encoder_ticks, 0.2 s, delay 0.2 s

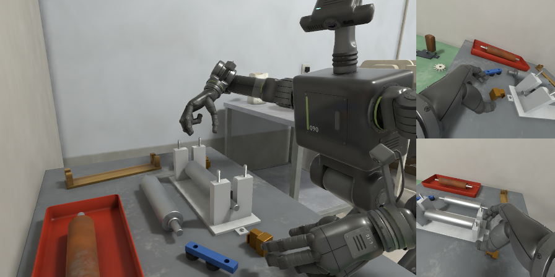R joints 110 71 -84 137 -108 62 -92, 432 -158 142, 7 49 -87, 100 -8 3, 61, tips 15 9 124, 23 84 126, 7 84 125, -10 41 66, -21 39 60. L joints 74 93 -85 127 41 -9 108, 461 270 46, 28 -80 -53, -95 -31 -2, 60, tips 15 -9 124, 23 -84 126, 6 -85 126, -10 -40 66, -21 -39 59. Torso joints 178. Base. Camera 738 584 340, -39 -88 -27, -92 40 0
3302,2858,1093,3611,818,2753,997,61,15,9,124,23,84,126,7,84,125,-10,41,66,-21,39,60,2888,3111,1081,3493,2512,1951,3278,60,15,-9,124,23,-84,126,6,-85,126,-10,-40,66,-21,-39,59,178,0,0,2048

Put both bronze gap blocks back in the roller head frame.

3201,3203,961,3602,1011,2365,677,61,15,8,124,23,84,126,7,84,125,-10,41,66,-21,39,60,2888,3110,1081,3493,2513,1950,3276,60,15,-9,125,23,-84,126,6,-85,126,-10,-40,66,-21,-39,59,178,0,0,2048
